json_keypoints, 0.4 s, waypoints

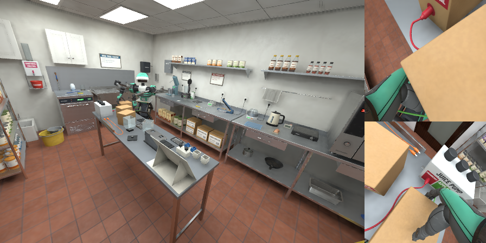R 535 -166 1039, -26 19 -95, 77 -56 -32, 93, tips 15 -6 125, 24 101 125, 6 102 125, -10 40 66, -21 39 60. L 400 -60 917, -25 -54 -80, -47 -66 59, 15, tips 12 -30 124, 23 -59 125, 8 -62 126, -11 -43 56, -22 -42 51. Base. Camera 2564 1045 1679, -92 -8 -38, -12 99 9
{"right": {"points": [565.9, -189.4, 1152.6, 492.1, -134.6, 1057.1, 578.4, -197.5, 1020.9], "thumb": [14.6, -6.3, 124.6], "index": [23.7, 101.4, 125.2], "middle": [6.4, 101.5, 125.1], "ring": [-9.9, 40.4, 66.2], "little": [-21.0, 38.9, 59.5]}, "left": {"points": [430.1, 4.6, 1014.0, 391.6, -71.5, 927.7, 408.1, -48.4, 907.1], "thumb": [12.3, -30.2, 123.5], "index": [23.3, -59.2, 125.2], "middle": [8.0, -61.5, 125.7], "ring": [-10.5, -43.0, 56.2], "little": [-22.0, -41.9, 50.6]}, "base": [0.0, 0.0, 0.000]}

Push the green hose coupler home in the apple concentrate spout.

{"right": {"points": [564.6, -188.3, 1150.9, 495.9, -137.6, 1053.5, 570.2, -191.6, 1021.6], "thumb": [14.7, -5.4, 124.6], "index": [23.2, 92.5, 126.6], "middle": [6.2, 92.6, 125.1], "ring": [-9.9, 40.5, 66.4], "little": [-21.3, 39.5, 58.9]}, "left": {"points": [438.1, -2.5, 1015.6, 404.0, -74.4, 925.2, 413.4, -61.2, 913.4], "thumb": [19.5, -59.1, 112.0], "index": [21.6, -45.9, 120.3], "middle": [5.7, -45.0, 118.1], "ring": [-10.7, -43.2, 56.1], "little": [-21.6, -41.9, 50.6]}, "base": [0.1, 0.0, 0.000]}
